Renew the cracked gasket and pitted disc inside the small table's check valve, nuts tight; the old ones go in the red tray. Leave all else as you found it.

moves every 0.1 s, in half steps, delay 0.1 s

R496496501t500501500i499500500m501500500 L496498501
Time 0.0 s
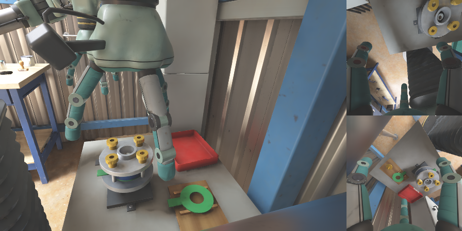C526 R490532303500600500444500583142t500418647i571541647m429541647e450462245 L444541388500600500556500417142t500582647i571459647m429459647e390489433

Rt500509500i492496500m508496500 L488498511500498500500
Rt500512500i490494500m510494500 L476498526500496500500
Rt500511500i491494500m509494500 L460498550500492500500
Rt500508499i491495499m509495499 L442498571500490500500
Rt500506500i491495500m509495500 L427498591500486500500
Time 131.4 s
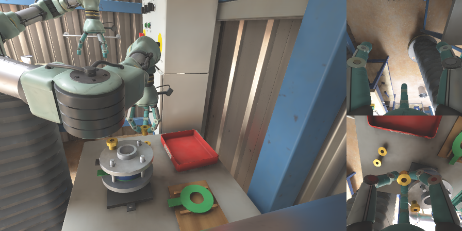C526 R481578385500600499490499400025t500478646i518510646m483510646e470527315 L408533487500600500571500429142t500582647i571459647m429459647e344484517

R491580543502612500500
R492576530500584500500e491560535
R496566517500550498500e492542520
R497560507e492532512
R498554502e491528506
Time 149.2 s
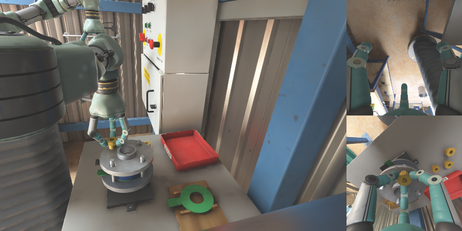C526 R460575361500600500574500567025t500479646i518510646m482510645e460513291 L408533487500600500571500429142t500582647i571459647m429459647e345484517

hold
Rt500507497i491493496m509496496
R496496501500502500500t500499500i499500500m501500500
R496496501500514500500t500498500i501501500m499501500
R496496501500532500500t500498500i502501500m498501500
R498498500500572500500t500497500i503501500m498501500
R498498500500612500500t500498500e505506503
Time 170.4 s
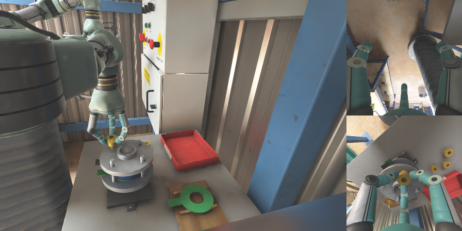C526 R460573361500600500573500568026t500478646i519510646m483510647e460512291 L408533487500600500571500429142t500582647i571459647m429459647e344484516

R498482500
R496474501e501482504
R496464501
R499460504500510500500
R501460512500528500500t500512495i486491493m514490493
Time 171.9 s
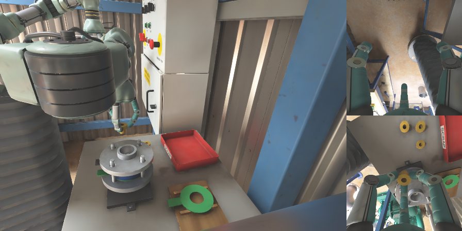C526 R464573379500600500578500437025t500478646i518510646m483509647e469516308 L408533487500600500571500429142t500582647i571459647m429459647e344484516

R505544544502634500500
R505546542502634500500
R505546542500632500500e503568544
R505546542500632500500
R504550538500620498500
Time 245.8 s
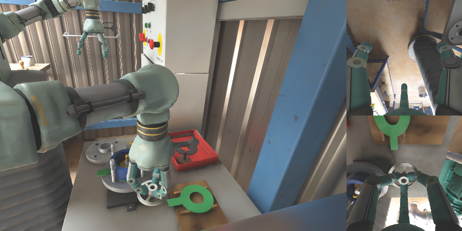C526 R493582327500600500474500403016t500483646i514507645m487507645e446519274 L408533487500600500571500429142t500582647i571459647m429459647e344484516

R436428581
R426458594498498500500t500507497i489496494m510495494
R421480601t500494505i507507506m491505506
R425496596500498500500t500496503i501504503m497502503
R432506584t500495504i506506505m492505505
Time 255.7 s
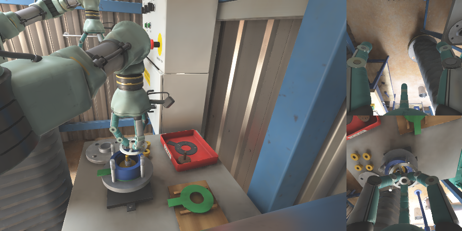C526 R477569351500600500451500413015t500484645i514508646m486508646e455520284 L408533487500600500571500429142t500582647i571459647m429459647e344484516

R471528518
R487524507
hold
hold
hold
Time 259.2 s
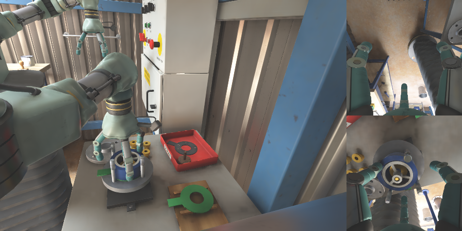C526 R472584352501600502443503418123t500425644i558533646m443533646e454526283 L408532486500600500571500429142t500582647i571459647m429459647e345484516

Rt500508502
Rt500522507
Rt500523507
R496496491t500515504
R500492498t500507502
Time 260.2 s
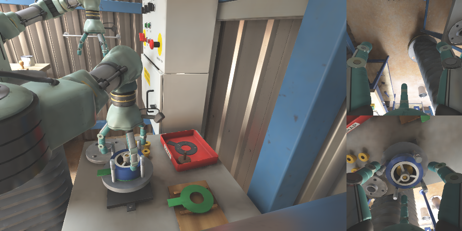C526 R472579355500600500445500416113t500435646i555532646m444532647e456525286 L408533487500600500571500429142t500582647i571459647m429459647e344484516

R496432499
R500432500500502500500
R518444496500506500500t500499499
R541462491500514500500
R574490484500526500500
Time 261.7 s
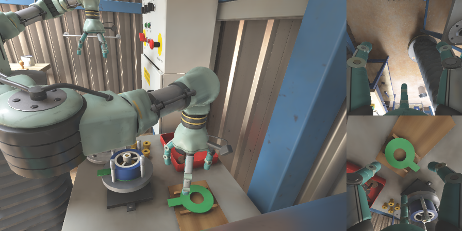C526 R517589345499600500407499462112t500436647i555532646m444532647e463529298 L408533487500600500571500429142t500582647i571459647m429459647e344484516

R547552490500526498500
R525530495
R512514497
hold
hold
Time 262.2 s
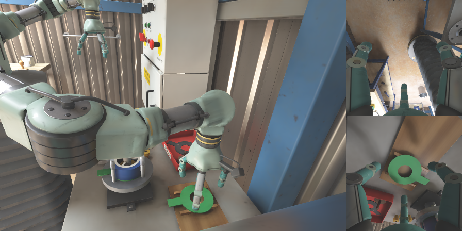C526 R525599343499600500403499476112t500436647i555532646m444532647e465535305 L408533487500600500571500429142t500582647i571459647m429459647e344484516

R498496500500500498500
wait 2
R496510501
R497524503500498500500
R497534503
R498538502
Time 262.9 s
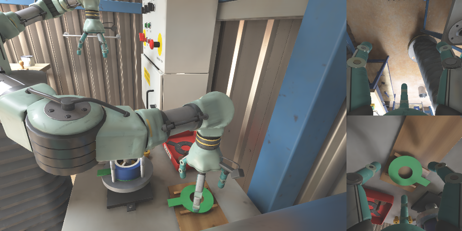C526 R525600343500600500403500476112t500436647i555532646m444532647e465536305 L408533487500600500571500429142t500582647i571459647m429459647e344484516

R498538502500498500500
R498534502
R497524503
R498510500500498498500
hold
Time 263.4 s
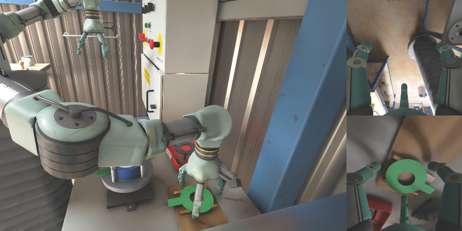C526 R525608343499600500403499474112t500436647i555532646m444532647e465539307 L408533487500600500571500429142t500582647i571459647m429459647e344484516

hold
hold
Rt500512501i495497500m506496500
hold
Rt500512501m506497500
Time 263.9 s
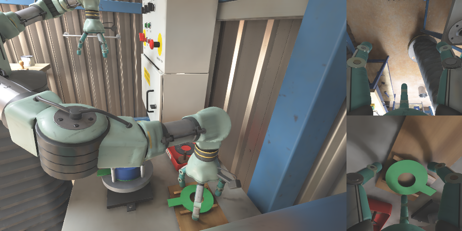C526 R525609343500600500404500474104t500442647i553531646m447530647e465540307 L408533487500600500571500429142t500582647i571459647m429459647e344484516

Rt500507500i498499501
Rt500505499m502499500
Rt500504499m502499500
Rt500504499i498499500m503498500
Rt500505499i497498500m504498501
Rt500506499i496497500m505497501
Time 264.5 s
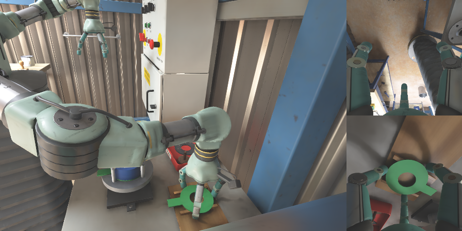C526 R525609343500600500404500474094t500452647i551530647m450529646e465540307 L408533487500600500571500429142t500582647i571459647m429459647e344484516

Rt500507499i496497500m505496501
Rt500507499i495496500m506495500
Rt500508499
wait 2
R496492501
R496488501
R498484500
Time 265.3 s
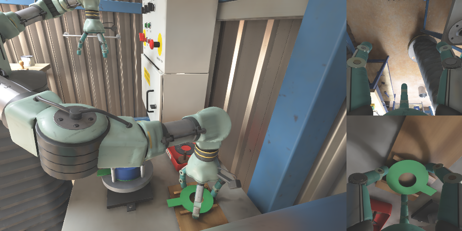C526 R525609343500600500404500474092t500454646i551530646m451529647e465540307 L408533487500600500571500429142t500582647i571459647m429459647e344484516

R498480500
R498478500
R496478501
R496484501
hold
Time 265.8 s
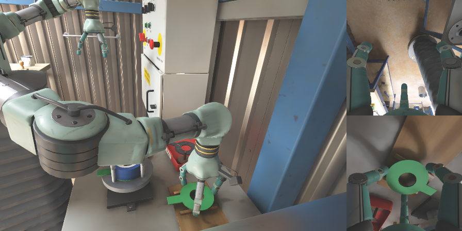C526 R526606343500600500404500474092t500454646i551530646m451529647e465538307 L408533487500600500571500429142t500582647i571459647m429459647e344484516

hold
hold
R498488500
R498480500
R496468501
R494456501
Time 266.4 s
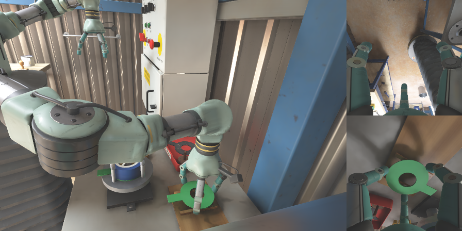C526 R526604343500600500404500474092t500454646i551530646m451529647e465537306 L408533487500600500571500429142t500582647i571459647m429459647e344484516

R486436501
R478416503
R466396505
R457382509
R445378512
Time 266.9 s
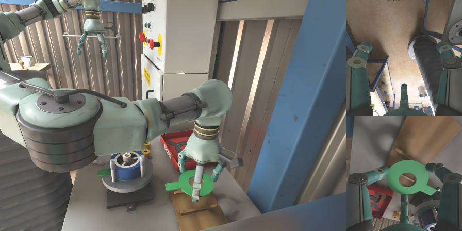C526 R523591344500600500404500474092t500454646i551530646m451529647e465531303 L408533487500600500571500429142t500582647i571459647m429459647e344484516

R434384514
R412410519
R392438523500498502500
R377466527
R369480528
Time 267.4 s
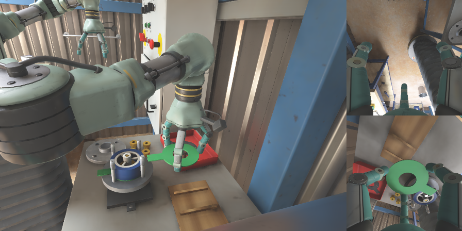C526 R509571347501600500404501473092t500454646i551530646m451529647e462522295 L408533487500600500571500429142t500582647i571459647m429459647e344484516

R365490529
R365494527
R375496527
R390500522
R424512516
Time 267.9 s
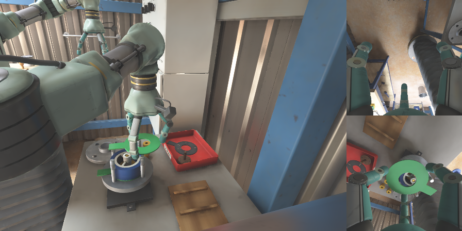C526 R483569353501600500404501473092t500454646i551530646m451529647e458522288 L408533487500600500571500429142t500582647i571459647m429459647e344484516

R455524510
R480522504
R492514502
hold
hold
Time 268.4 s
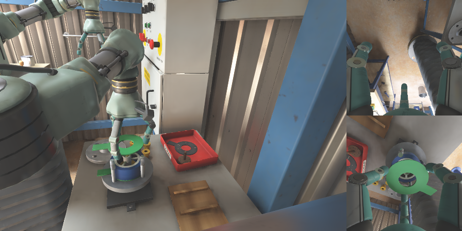C526 R474573355500600500404500473092t500454646i551530646m451529647e457524287 L408533487500600500571500429142t500582647i571459647m429459647e344484516

hold
R498506500500498500500
R500518502
R500528502
R500534500500498500500
R498536500
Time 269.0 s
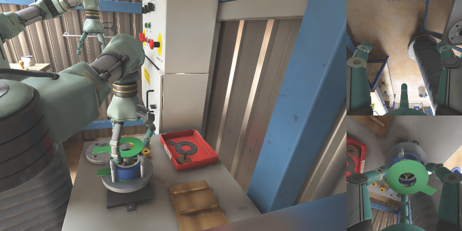C526 R474575355500600500404500472092t500454646i551530646m451529647e457525288 L408533487500600500571500429142t500582647i571459647m429459647e344484516

R498536500
R498536500
R498534498
hold
R496510499
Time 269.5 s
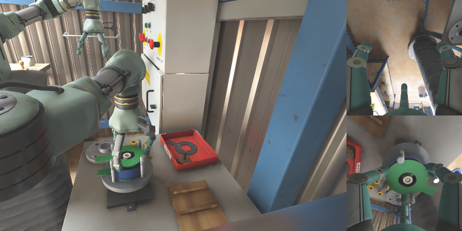C526 R474583355500600500404500471092t500454646i551530646m451529647e456528287 L408533487500600500571500429142t500582647i571459647m429459647e344484516

R496502501
hold
hold
hold
Rt500499500i499499500m500499500
Rt500499500i499500500m500499500
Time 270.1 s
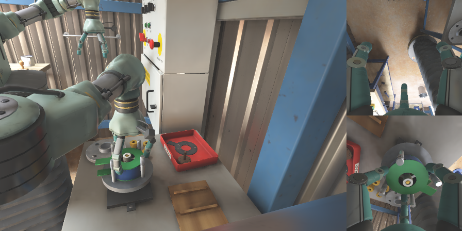C526 R474585355500600500404500471092t500454646i551530646m451528647e456529287 L408533487500600500571500429142t500582647i571459647m429459647e344484516

Ri501500500m499500500
Rt500499500i502501500m499501500
Rt500498500i503502500m497502500
Rt500496500i504502500m496503500
Rt500486500i507504500m493504500
Ri504502500m496502500
Ri500499500m499500500
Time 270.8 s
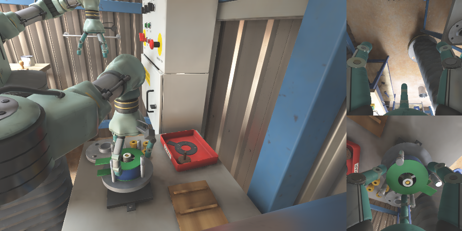C526 R474585355500600500404500471104t500446647i556532647m446531647e456529287 L408533487500600500571500429142t500582647i571459647m429459647e344484516

Ri497498500
hold
Ri498499500
R498494500
R498490500
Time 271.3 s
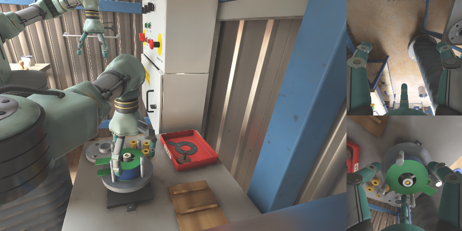C526 R474585355500600500404500471110t500437646i555532647m445532647e456529287 L408533487500600500571500429142t500582647i571459647m429459647e344484516

R498482500
R498470498
R498460498
R498448498
R498438500
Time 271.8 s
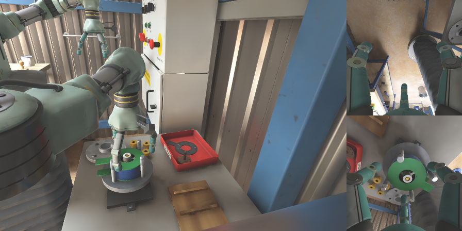C526 R474580355500600500404500471110t500437646i555531646m445532647e456528287 L408533487500600500571500429142t500582647i571459647m429459647e344484516

R498432500
R498434500
R496450501
hold
hold
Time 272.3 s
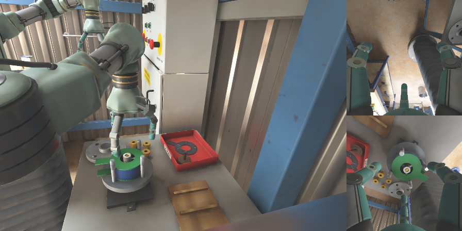C526 R474569355500600500404500471110t500437646i555531646m445532647e457523288 L408533487500600500571500429142t500582647i571459647m429459647e344484516

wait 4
R498498498
R500498498
hold
hold
R498498500
hold
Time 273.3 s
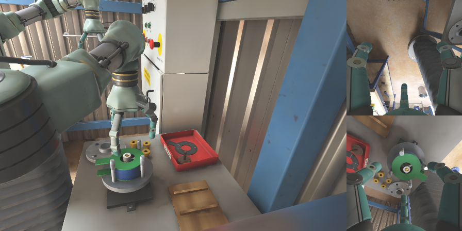C526 R474568355500600500404500471110t500437646i555531646m445532647e458523288 L408533487500600500571500429142t500582647i571459647m429459647e344484516

hold
R486500513t500508500i492496500m506497500
R472500531t500511500i489494500m510495500
R454502553t500510500i489494500m510495500
R440504572t500506500i489494500m510494500e538532572
R429506587500502500500t500504500i489494500m510494500
R420512595t500504500i491494500m510494500
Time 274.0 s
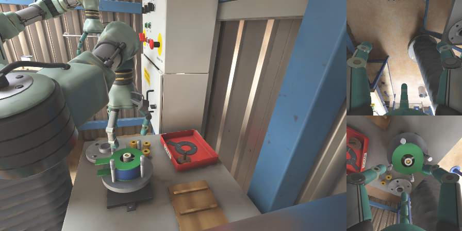C526 R469569362500600500404500471086t500448646i543525647m455526647e461525294 L408533487500600500571500429142t500582647i571459647m429459647e344484516

R420528595t500506500i496497500m504497500
R421546591500502500500t500510500i497498500m505497500e533542607
R429568581t500502500i496498499m504498499
R436584573t500505499i490494498m511494498
R441594568t500501500i499500500m502499500e501566582
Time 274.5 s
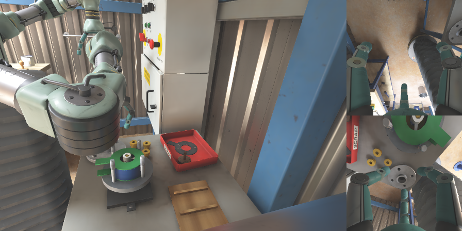C526 R454576381500600500404500473066t500457647i534520646m465520647e469534314 L408533487500600500571500429142t500582647i571459647m429459647e344484516

R445596565500502500500t500507499i495497499m506497499e498560576
R448590560t500503501i504503501m496502501e495552573
R452582553e495540564
R462566543e494532550
R472548531
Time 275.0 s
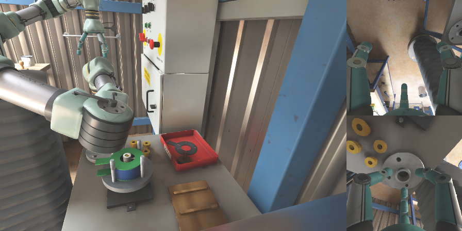C526 R444595394500600499404500474058t500462647i531518646m468518647e469545330 L408533487500600500571500429142t500582647i571459647m429459647e344484516

R481528518
Ri501500500
hold
hold
hold
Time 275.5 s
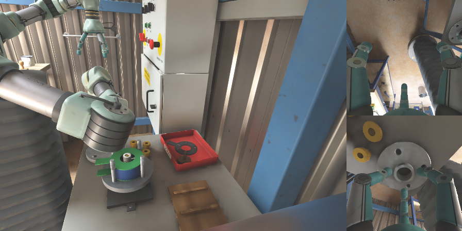C526 R440602398500600500404500474061t500461647i534519646m466519647e468549335 L408533487500600500571500429142t500582647i571459647m429459647e344484516

hold
hold
R500496498
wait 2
R500512498e501500496
R500524498e501500496
R499534496e499506494
R500534498e497510495
R500524498
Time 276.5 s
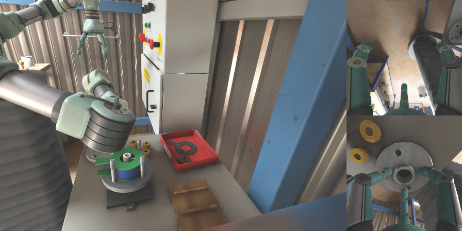C526 R440605398500600500404500474061t500461647i534519646m466519647e468549334 L408533487500600500571500429142t500582647i571459647m429459647e344484516

R498514498
R498504498
hold
hold
Rt500506500i493496500m508496500
Ri490495500m510495500
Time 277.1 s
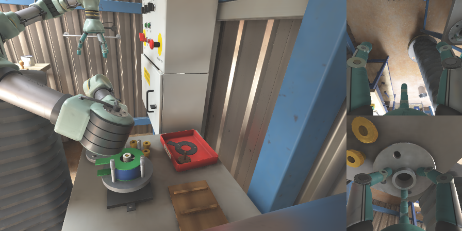C526 R440608398500600500404500474061t500461647i534519646m466519647e468550334 L408533487500600500571500429142t500582647i571459647m429459647e344484516

Rt500506500m505497500
Rt500506500i499500500m500500499
Rt500509497i490494496m511494496
Rt500524490i472484485m530483484
Rt500535481i459476471m543475470
Rt500535481i459476470m544474469
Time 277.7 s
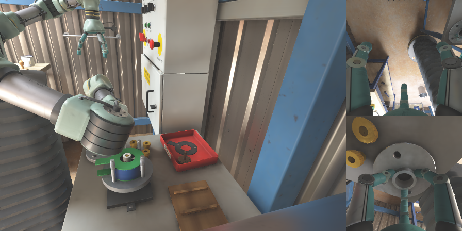C526 R440608398500600500404500474048t500469647i527516646m472517646e468550334 L408533487500600500571500429142t500582647i571459647m429459647e344484516

R498496498m543475469
R498494498i460476471
R498490498m543475470
R498484498
R498476498
R498470500
R498468500
R498472500
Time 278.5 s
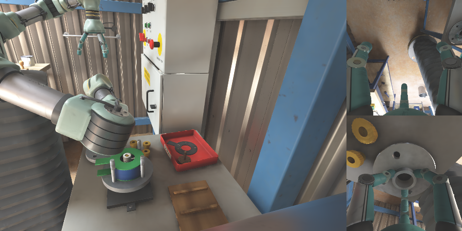C526 R440607398500600499404500474046t500470646i526515646m473517646e468549334 L408533487500600500571500429142t500582647i571459647m429459647e344484516

R498468500t500533483i460478472m541474471
hold
hold
hold
R498482498
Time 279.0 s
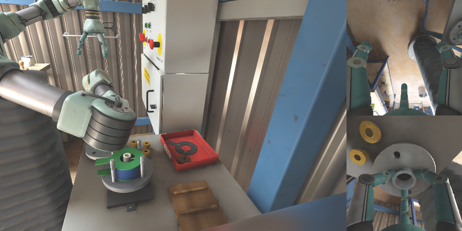C526 R440604398500600500404500474046t500470646i526516646m472517646e469548334 L408533487500600500571500429142t500582647i571459647m429459647e344484516

R498474498t500532483i461478473m541475471
R498462498
R498450500
R498442500
R498436500
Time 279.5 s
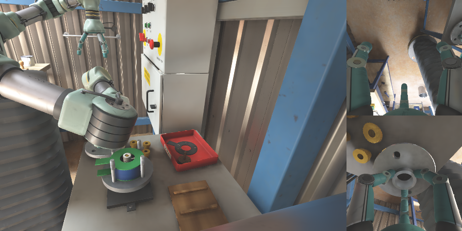C526 R440601398500600500404500474046t500470646i526516646m472517646e469546335 L408533487500600500571500429142t500582647i571459647m429459647e344484516

R496434499
R498430498
R502426491
R509420486
R520410469
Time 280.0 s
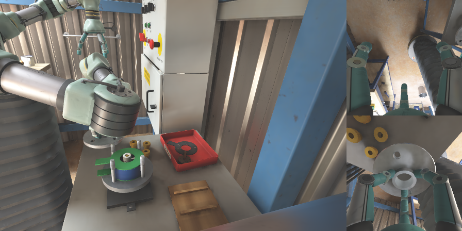C526 R440590398500600500404500474046t500470646i526516646m472517646e472539336 L408533487500600500571500429142t500582647i571459647m429459647e344484516

R530402457
R537396445
R542398440
R548410430500498500500
R555428421
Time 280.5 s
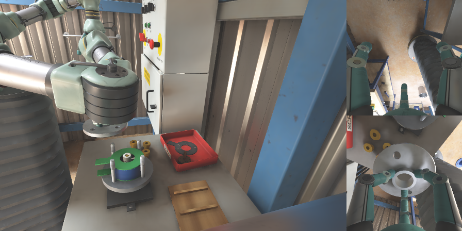C526 R447573390500600500404500474046t500470646i526516646m472517646e473527326 L408533487500600500571500429142t500582647i571459647m429459647e344484516

R561454413
R564474408
R568488406
R568492406
R566494408
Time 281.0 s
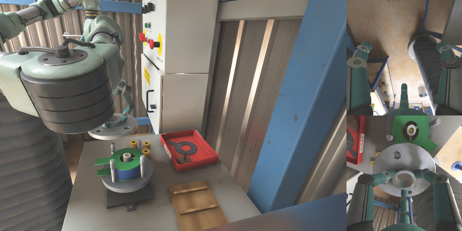C526 R459566373500600500404500473046t500470646i526516646m472517646e467519304 L408533487500600500571500429142t500582647i571459647m429459647e344484516

R559492414
R548492430
R536490447
R520488469500498500500
hold
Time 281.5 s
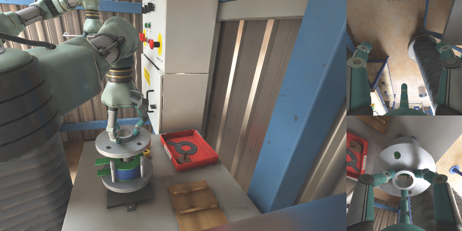C526 R471567356500600500404500473046t500470646i526516646m472517646e458517288 L408533487500600500571500429142t500582647i571459647m429459647e344484516

hold
R496486501500500498500
hold
hold
R496496499500502500500
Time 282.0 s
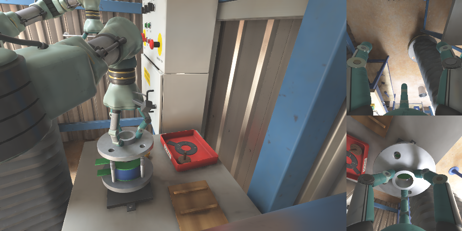C526 R473567354500600500404500472046t500470646i526516646m472517646e457517286 L408533487500600500571500429142t500582647i571459647m429459647e344484516

R496504499500504500500
R496512501
R496516501
R496518501
R496520501
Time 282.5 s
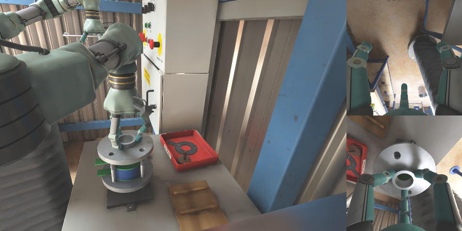C526 R473570354500600500404500474046t500470646i526516646m472517646e457518286 L408533487500600500571500429142t500582647i571459647m429459647e344484516

R494520501
R494518501
R496518501
R496516501
R496508501
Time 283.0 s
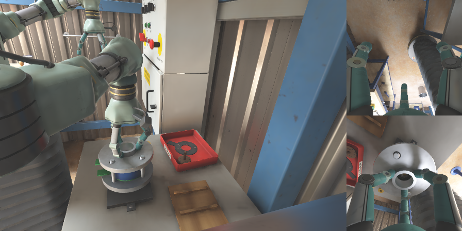C526 R472577354500600500404500474046t500470646i526516646m472517646e456520286 L408533487500600500571500429142t500582647i571459647m429459647e344484516

hold
hold
Ri460479473
hold
hold
R496500501t500517493i477488489m524486489
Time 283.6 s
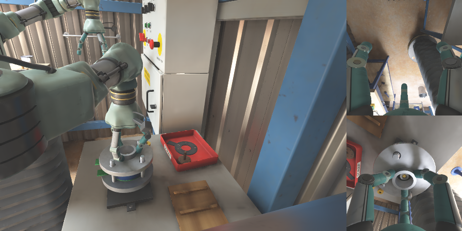C526 R472579354500600500404500474046t500470646i526516646m472517646e456521286 L408533487500600500571500429142t500582647i571459647m429459647e344484516

Rt500499500i500499500m501500500
Rt500498500i501500500m499501500
Rt500498500i502501500m498501500
R498500500t500498500i502502500m497502500
Rt500496500i504502500m496502500
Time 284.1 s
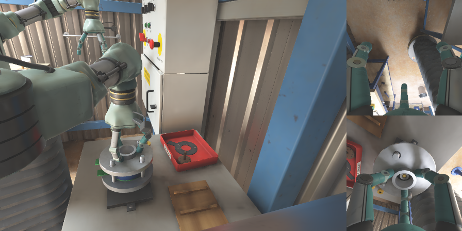C526 R472579354500600500404500474052t500466646i529517646m470518646e456521286 L408533487500600500571500429142t500582647i571459647m429459647e344484516

Rt500496500i504502500
Ri505502500m496501500
Rm496501500
hold
Ri502501501m497501501
R498498498
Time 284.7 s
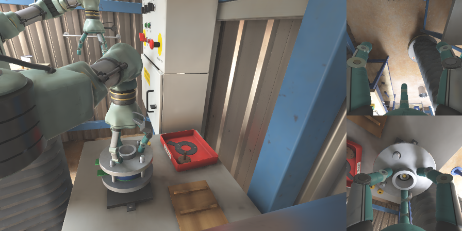C526 R472579355500600500404500474061t500462646i534520646m466520646e456521286 L408533487500600500571500429142t500582647i571459647m429459647e344484516

R498494498t500504500i496497500m504497500
R498488498t500508499i490494498m510494498
R498478500t500499500i499500500m501499500
R498464500
R498452500t500495501i505503501m497502501
R496442501
